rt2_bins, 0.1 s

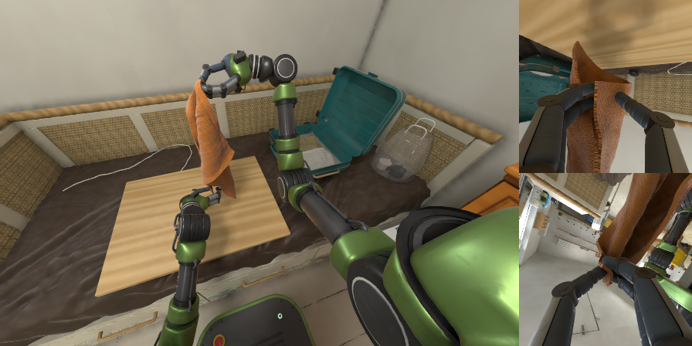R 609 -31 551, -34 92 -19, -77 -39 -51, 0, tips 0 -4 145, 12 4 146, -12 7 147. L 580 25 168, 73 -50 -47, 56 83 0, 26, tips 0 22 145, 12 -21 147, -12 -21 147. Base. Head -18 46. Camera 110 -25 722, 66 -21 -72, -31 -95 0

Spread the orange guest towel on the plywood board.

0 128 128 128 128 128 128 255 128 128 128 128 128 128 128 128 128 128 128 128 128 128 128 202 128 128 128 128 128 128 128 128 128 128 128 128 128 128
